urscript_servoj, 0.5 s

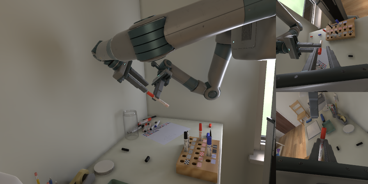R joints 4 17 1 125 68 -90 -3, 488 -115 316, 26 80 -54, 61 -57 -55, 15. L joints 74 11 -80 69 119 -95 -141, 538 -58 385, -63 -34 -69, 12 84 -52, 33. Torso joints 920. Base. Camera 476 742 530, 12 -97 -21, -99 -11 -8
servoj([0.0771, 0.2943, 0.0098, 2.1739, 1.1908, -1.5728, -0.0600]) # right
rq_move(224) # right
servoj([1.2901, 0.1995, -1.3912, 1.1999, 2.0701, -1.6509, -2.4526]) # left
rq_move(190) # left
set_torso([0.920])
set_base([0.000, 0.000, 0.0000])

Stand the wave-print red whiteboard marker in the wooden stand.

servoj([0.1510, 0.3123, -0.0606, 2.1597, 1.2492, -1.6191, -0.1464]) # right
rq_move(236) # right
servoj([1.2338, 0.1812, -1.3997, 1.2406, 2.0400, -1.6180, -2.4757]) # left
set_base([0.000, 0.000, -0.0001])
